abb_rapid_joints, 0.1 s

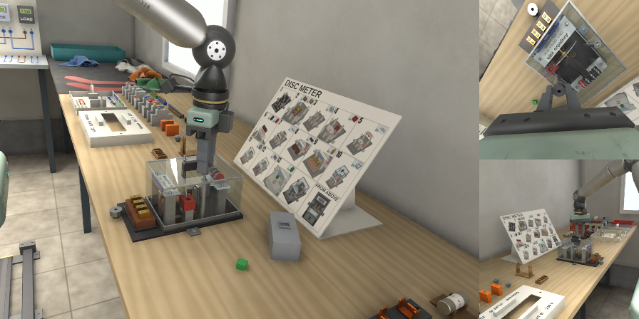R joints 49 30 26 95 -15 59 -154, 504 -262 137, 0 0 -100, 69 72 0, 25. Torso joints 469. Base. Camera 229 -834 414, 49 79 -38, 87 -49 10
MoveAbsJ [48.8,29.6,26.2,94.5,-14.6,59.5,-154.3], vmax, fine, tool0;
g_MoveTo 24.7;
Set_torso [469.1];
Set_base [0.0,0.0,0.0];

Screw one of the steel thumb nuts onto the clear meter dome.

MoveAbsJ [48.7,29.9,26.1,94.8,-14.7,59.0,-154.2], vmax, fine, tool0;
g_MoveTo 14.5;
Set_base [0.0,-0.1,0.0];
